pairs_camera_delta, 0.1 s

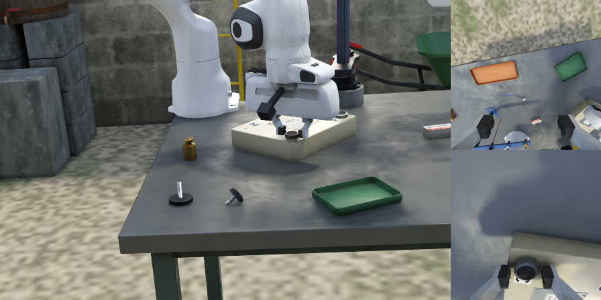R 136 -40 1439, 8 94 33, -82 -13 56, 38. L 409 -187 1063, 8 94 33, -97 -1 26, 80. Camera 504, -8 -94 -33

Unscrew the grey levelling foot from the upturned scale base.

R: position x=+0 y=+0 z=+0 rotation rx=+1.9 ry=+23.3 rz=+8.1
